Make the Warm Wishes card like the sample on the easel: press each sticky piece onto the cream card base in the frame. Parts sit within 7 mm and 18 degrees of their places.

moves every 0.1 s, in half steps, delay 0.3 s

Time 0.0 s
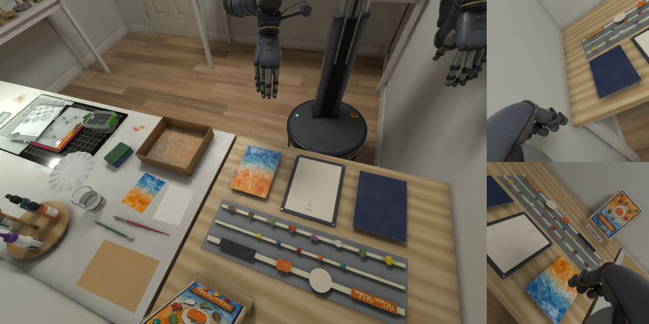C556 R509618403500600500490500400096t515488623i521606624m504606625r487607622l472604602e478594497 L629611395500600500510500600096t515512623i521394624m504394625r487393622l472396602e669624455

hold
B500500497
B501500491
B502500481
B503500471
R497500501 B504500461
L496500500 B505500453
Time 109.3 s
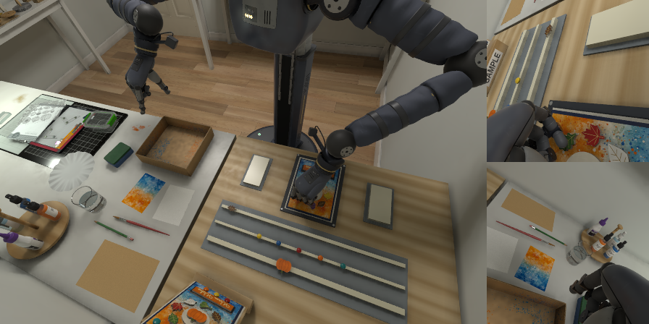C556 R413615389500600500440500420064t515492624i515599626m506544574r490540566l479539559e381572475 L532672329519598493590486542013t517473607i517433608m506457574r490459566l479461560e614586362

L403494483501464509500
L393496481500460511500
L390498484498460510500
L392500485498460510500
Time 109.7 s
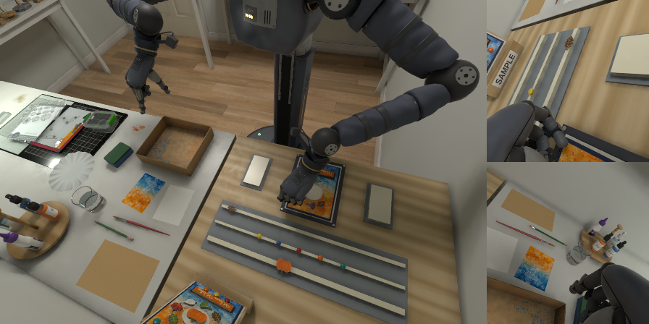C556 R413615389500600500440500420064t515492624i515599626m506544574r490540566l479539559e381572475 L519668326515599497582490556013t517473607i518433608m506457574r490459566l479461560e609596362

L391500482496460511500
L393502483496460511500
L400508486496464509500
L413512487494468509500
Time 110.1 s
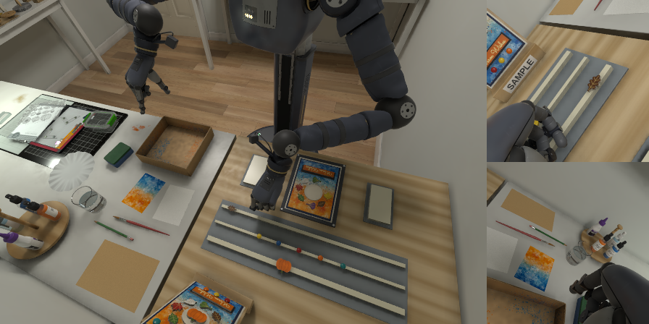C556 R413615389500600500440500420064t515492624i515599626m506544574r490540566l479539559e381572475 L497668323508600501564494576014t517473607i518433607m506457574r490459566l479461560e588618363

L441516491495478507500
L467520496497488503500
L488518497e486502503
L497514501e498498499
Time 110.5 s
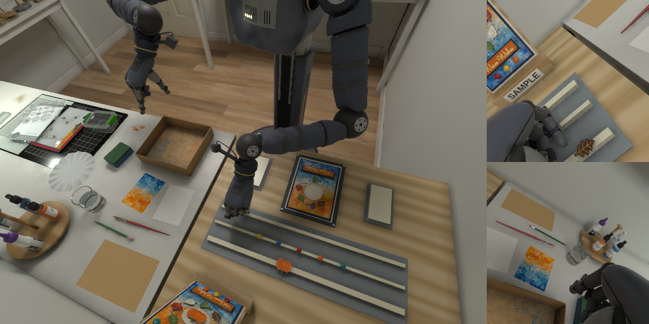C556 R413615389500600500440500420064t515492624i515599626m506544574r490540566l479539559e381572475 L473669319500600499539501592014t517473607i518433607m506457574r490459566l479461560e563629366

L502508501
L502504501
hold
hold
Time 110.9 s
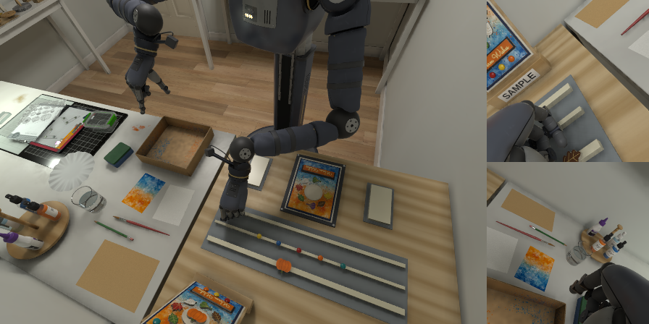C556 R413615389500600500440500420064t515492624i515599626m506544574r490540566l479539559e381572475 L471673319499600498536502593014t517473607i518433607m506457574r490459566l479461560e558630367

Lt500495500i501508501
Li501510501
L501500498i500505500
Lt500498500
L500502500t500502499i500502498
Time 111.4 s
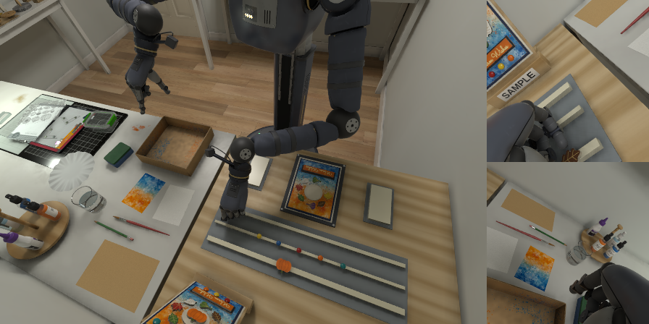C556 R413615389500600500440500420064t515492624i515599626m506544574r490540566l479539559e381572475 L471673319499600498536502593010t517471607i518436608m506457574r490459566l479461560e558630367

Lt500500498i501505498m500500498r500500499l500500498
Lt500499498i501506498m500500497r500500497
Lt500498499m500500497l501500497
Lm500500497r500500497
Lm500500497r500500497l501499498
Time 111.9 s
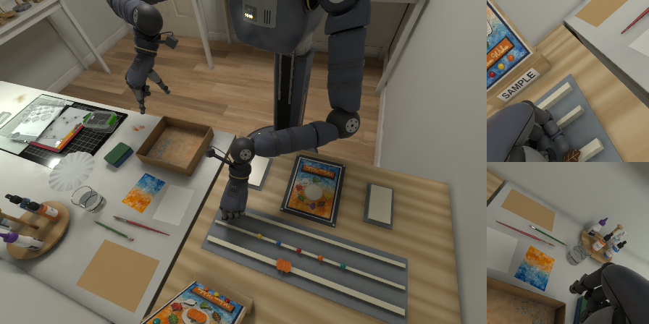C556 R413615389500600500440500420064t515492624i515599626m506544574r490540566l479539559e381572475 L471673318499600498536503593007t517470606i518440608m506457574r490459566l479461559e558630367

Lm500500497l500500498
Lm500500497r500500497l500500498
Lm500500497l500500498
hold
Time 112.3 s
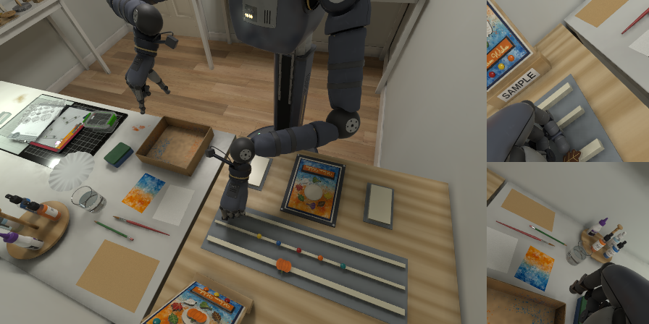C556 R413615389500600500440500420064t515492624i515599626m506544574r490540566l479539559e381572475 L471673318499600498536503593006t517470606i518440608m506457570r490459562l479460556e558630367

Lm500499498r500499498l500499498
hold
L499498502
L499490502
L506482502
L516478502500502500500
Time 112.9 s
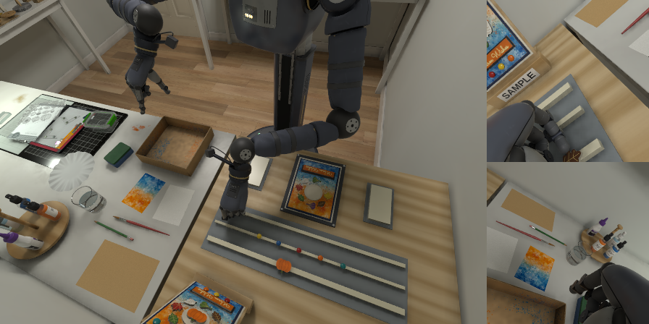C556 R413615389500600500440500420064t515492624i515599626m506544574r490540566l479539559e381572475 L471673318499600498536502593006t517469606i518440608m506456565r490459558l478459553e558630367

L540482507500510500500
L570486513500518500500
L596490519500524500500
L609494524502528501500
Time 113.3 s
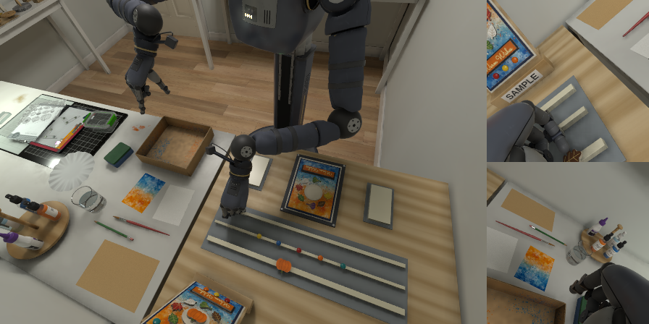C556 R413615389500600500440500420064t515492624i515599626m506544574r490540566l479539559e381572476 L472670319500600498536502593007t518470606i518440608m506456565r490459558l478459552e560630366

L615496525502528501500e639430502
L615498525500528500500
L615500525500530500500
L615500525502530501500
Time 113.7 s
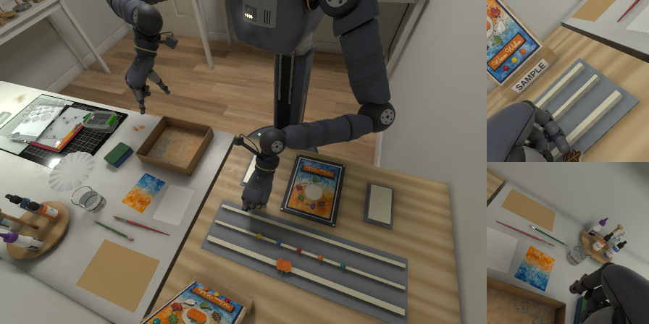C556 R413615389500600500440500420064t515492624i515599626m506544574r490540566l479539559e381572476 L492668323499600498552502586007t518470606i518440608m506456565r490459558l478459552e583624367

L616500523502528501500
L614500522500528500500
L600502520500526500500e522342466
L575506517500520500500
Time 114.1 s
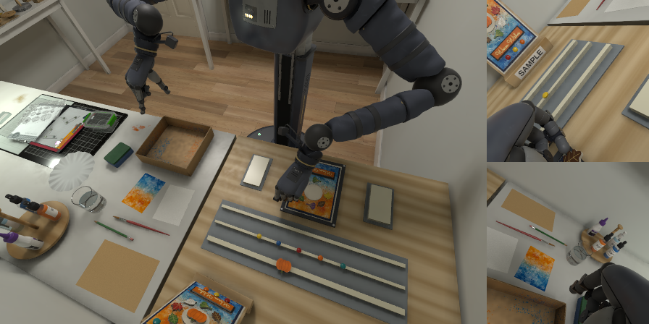C556 R413615389500600500440500420064t515492624i515599626m506544574r490540566l479539559e381572476 L517668329498600498569503572007t518470606i518440608m506456565r490459558l478459552e611600368

L559510515500516500500
L552512515503514499500
L543516511503510499500
L530522506502506501500
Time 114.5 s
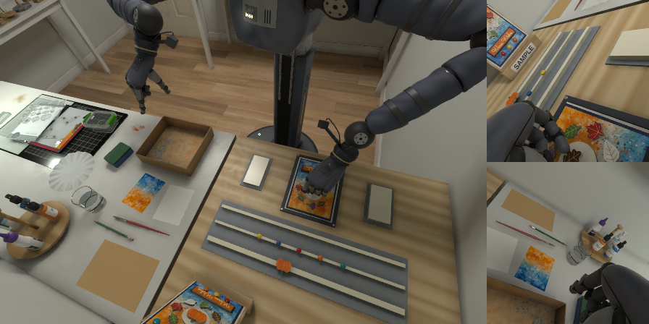C556 R413615389500600500440500420064t515492624i515599626m506544574r490540566l479539559e381572476 L538668333498600498582503558007t518470606i518440608m506456565r490459558l478459552e618568362

L514520503
L504514501
L500506500498500499500
hold
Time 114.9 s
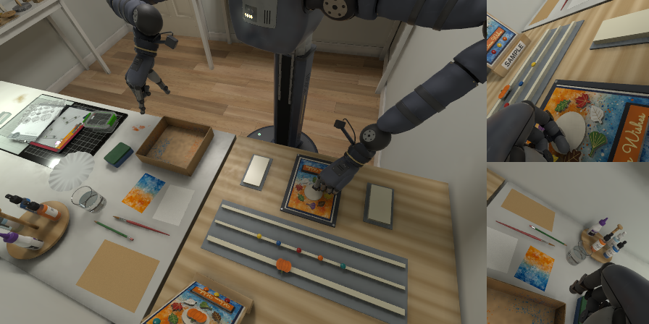C556 R413615389500600500440500420064t515492624i515599626m506544574r490540566l479539559e381572476 L547672335498600499586502551006t518470606i518440608m506456565r490459558l478459552e617562360

hold
L500500500t500499500r500499500
Li501502499
L500498500t500500499i500499500r500501500
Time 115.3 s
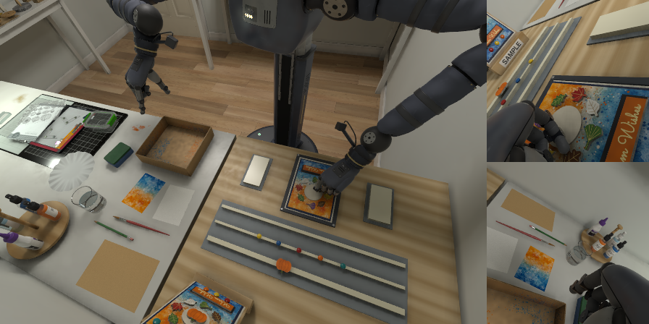C556 R413615389500600500440500420064t515492624i515599626m506544574r490540566l479539559e381572475 L548674335498600499586503550007t518470606i518440608m506456565r490459558l478459552e617563361

L500496500t500502500i500498500r500501500
L500496500t499504500i499497500
L504494501501500496500i499494500m500500502r500500502l500500502
L509492504506500491500t500501500m500501505r500500504l501502503
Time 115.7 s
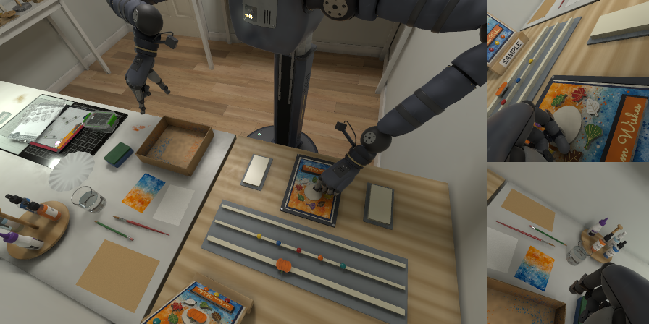C556 R413615389500600500440500420064t515492624i515599626m506544574r490540566l479539559e381572475 L548674335498600499586503551007t518470607i518440608m506456565r490458558l478459552e617563361

L518492509509500484500m500501507
L524494516513500477500m500500506l501502503e476462475
L516506513511500483500m500500504r500500502l500500502e480480479
L506516507r500500502l500500502
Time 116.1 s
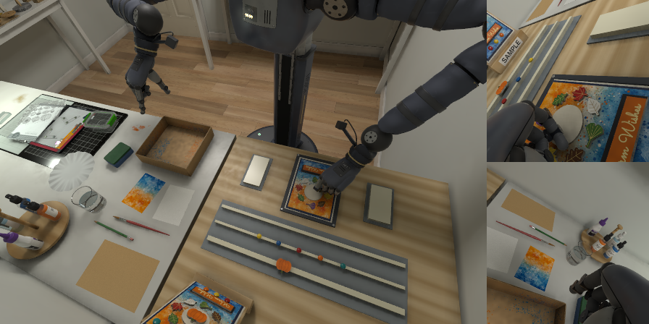C556 R413615389500600500440500420064t515492624i515599626m506544574r490540566l479539559e381572475 L549673336501600501586499551013t517473607i517435608m506456567r490459560l478460554e616561359

L503514503m500500502r500500502l500500502
Li500499501m500500501r500500502
L505508504501500498500r500500502
Li500499503l500499501
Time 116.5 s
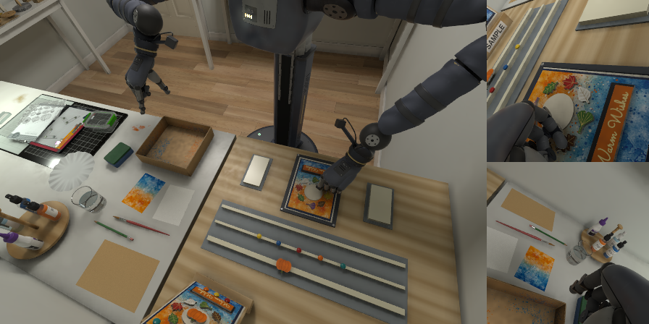C556 R413615389500600500440500420064t515492624i515599626m506544574r490540566l479539559e381572475 L552673338512599507585486550012t517473607i518435607m506457573r490459563l479461557e613557356

Li499498503
L505506504i499497504
L505496504
L505482504i499496504
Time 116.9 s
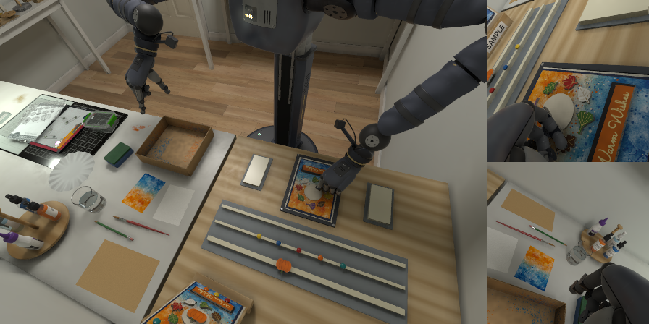C556 R413615389500600500440500420064t515492624i515599626m506544574r490540566l479539559e381572475 L552674338512599507585487550011t517472607i518436605m506457574r490459565l479461559e613557356

L498478499500496500500
L490478492500488500500i500500499
L473484481500470500500i501501498
L454488469497452503500e522554515
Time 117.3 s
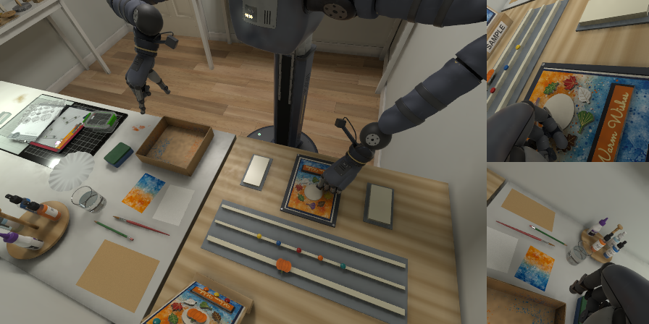C556 R413615389500600500440500420064t515492624i515599626m506544574r490540566l479539559e381573475 L553673338512599507585486550012t517472607i517434609m506457574r490459565l478461559e612555356

L459494468497452503500i500501499e553610556
L471496475497462501500e553632577
L477498482499470502500r500500501e527616562
L472498484497472501500
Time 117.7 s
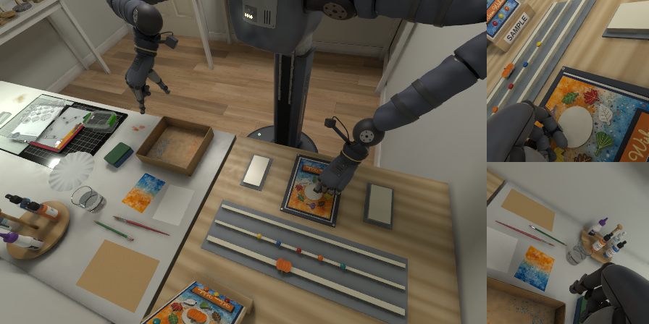C556 R413615389500600500440500420064t515492624i515599626m506544574r490540566l479539559e381572475 L547668334509599508573488568012t518473607i518433608m506457574r490459565l478461559e614558357

L471500482497470501500
L458502470496456500500
L445502461496438500500
L434500456495430502500
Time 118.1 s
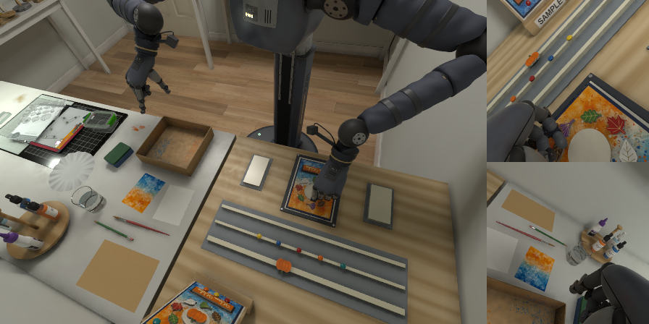C556 R414614389500600500440500420064t515492624i515599626m506544574r490540566l479539559e381572475 L541668330506599509555489583012t518472607i517434608m506457574r490459566l478461559e620583370

L432500454494428500500
L431500453493426497500
L430500455493426497500
L432500455494426498500e351552475
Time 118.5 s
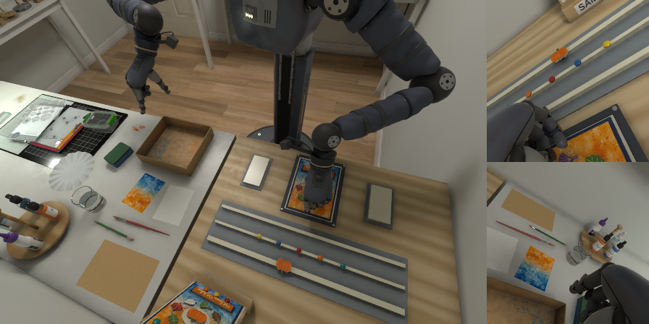C556 R414615389500600500440500420064t515492624i515599626m506544574r490540566l479539559e381572475 L529668322500600508513492599012t518472607i517434608m506457574r490459566l478461559e607611374

L432502455495426496500e350528470
L432502455493428495500
L430502455493428495500
L435506457496432494500
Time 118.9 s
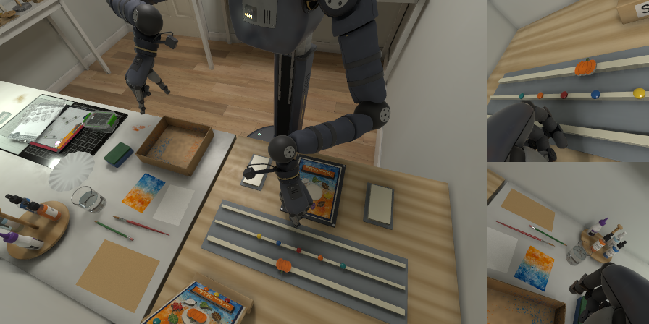C556 R413615389500600500440500420064t515492624i515599626m506544574r490540566l479539559e381572475 L515668313498600504465495594012t518472607i517434608m506457574r490459566l478461559e575629371

L442512462498438495500
L459518473497456497500
L477522487499476497500
L493522495500488500500
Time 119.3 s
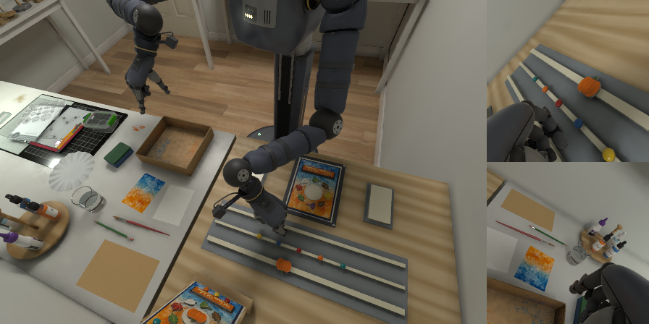C556 R413615389500600500440500420064t515492624i515599626m506544574r490540566l479539559e381572475 L498668301501600500417501556012t518472607i517434608m506457574r490459566l478461559e541628364

L501516498
L501510498
hold
hold
